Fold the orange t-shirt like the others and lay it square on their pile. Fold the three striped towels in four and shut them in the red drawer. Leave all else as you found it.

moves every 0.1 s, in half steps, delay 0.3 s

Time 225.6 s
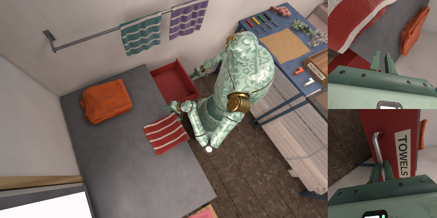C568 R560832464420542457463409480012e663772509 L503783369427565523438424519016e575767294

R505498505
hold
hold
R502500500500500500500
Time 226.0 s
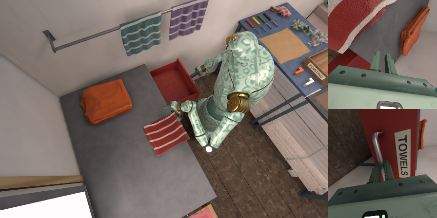C568 R562832464420542458463409481012e665772508 L503783369427565523438424519016e575767294

hold
hold
hold
R500500500
hold
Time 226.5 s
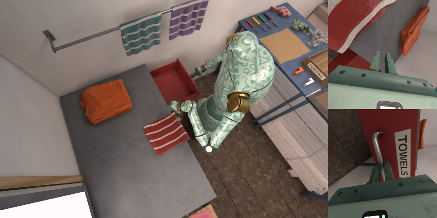C568 R562832464420542458463409481012e665772508 L503783369427565523438424519016e575767294

hold
hold
R500500500500500500528
hold
hold
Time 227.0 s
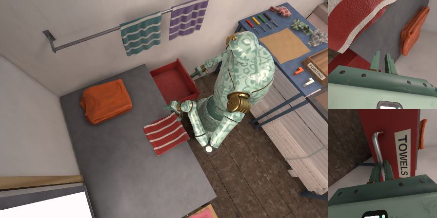C568 R562832464420542458463409481012e665772508 L503783369427565523438424519016e575767294

hold
R502498500
hold
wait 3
R500500500
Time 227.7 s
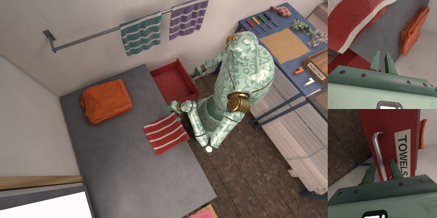C568 R562832464420542458463409481040e665772509 L503783369427565523438424519016e575767294

R500502500500502500500
hold
R502500500
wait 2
R530484517
R554468532 L500500500500500502503
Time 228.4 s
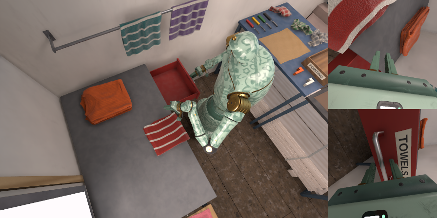C568 R562833464419542459462409481040e665772508 L503783369427565523438424519016e575767294

R541454527500504500500 L503496506500498504500
R510442517500510500500 L506494517501496506504
R490430515500512500500 L512492535503496506500
R486424516500514500500 L518490548503496506503
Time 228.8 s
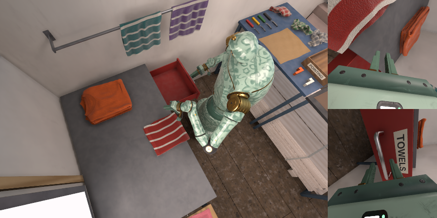C568 R569828469419542459462409481040e673765507 L503783369426564523439423519019e575767294

R484424514500516502500 L521490558501494508500
R479432511500516502497 L521494560501494508500
R464444502500520500500 L522504564503494508500
R451454494500522498500 L522514568503492508504
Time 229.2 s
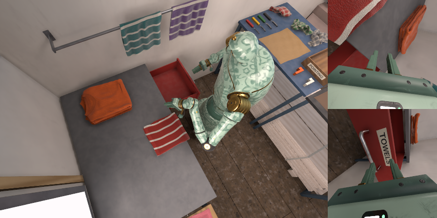C568 R567813472416543467460410484040e668753522 L506781377423560521442420516026e573775304

R440462487500524498500 L522520568501492508500
R435468481502524498500 L522520564501492508500
R435474477502520498500 L519518556501494508500
R437476477500518498500 L516516548501496506500
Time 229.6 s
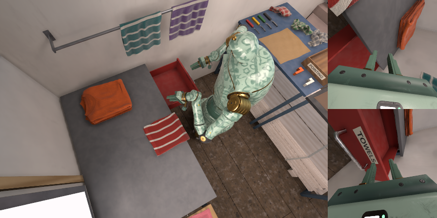C568 R559802472412543479458410491037e657756527 L511783391419555518446417512030e574784320

R439472477500518498500 L515514545500496504500
R441472477500518498500 L513512541500496504504
R439476477500518498500 L512510535503496506500e502506532
R437480475500518498500 L512508531503496506500e501504526
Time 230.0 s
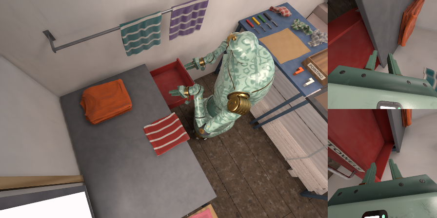C568 R545796467411545494455411497037e646775517 L514787403415551514450414509030e576789332

R434482474500516498500 L509508527500496504500
R439486475500516498500 L507506521500496504500
R462492482500510498500 L503502512
L502500504
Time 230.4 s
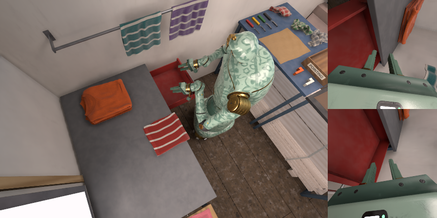C568 R531792462411546506454411503037e631790500 L517789410413548512453412506034e577791339

hold
hold
hold
B499501507
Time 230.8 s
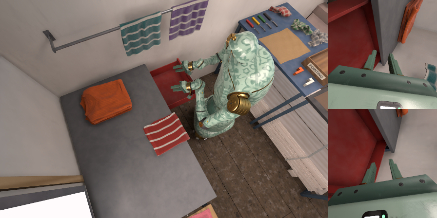C568 R524790459413547511453412506037e625793493 L518790413412547511454412506034e578791340

B497504519
B494507532
B491510544
B489512555
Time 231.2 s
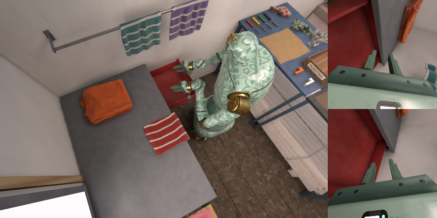C568 R524790457412547509453412505037e623793492 L518790411412547510454412505034e580791338

L502498500 B488513564
B487514570
B486515574
B485515577
